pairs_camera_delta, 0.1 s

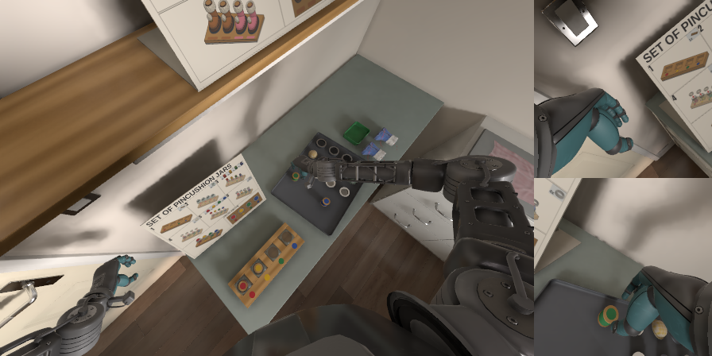R 148 -28 856, 0 36 93, -58 -76 30, 29, tips 15 16 124, 15 78 125, 7 43 74, -10 40 66. L -449 305 592, -2 37 93, 58 76 -29, 29, tips 15 -25 124, 24 -69 125, 6 -69 126, -10 -40 66. Base. Head -19 69. Camera 871, 0 -36 -93

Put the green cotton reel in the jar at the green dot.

R: position x=-1 y=+5 z=+14 thumb thumb_x=+0 thumb_y=+0 thumb_z=+0 index index_x=+0 index_y=+0 index_z=+0 middle middle_x=+0 middle_y=+0 middle_z=+0 ring ring_x=+0 ring_y=+1 ring_z=-1 | L: grip=+1 thumb thumb_x=+0 thumb_y=+0 thumb_z=+0 index index_x=+0 index_y=+0 index_z=+1 middle middle_x=+0 middle_y=+0 middle_z=+0 ring ring_x=+0 ring_y=+0 ring_z=+0 | base forward=+0 left=+0 turn_left=+0.0 | head pan=+0.1 tilt=+0.0
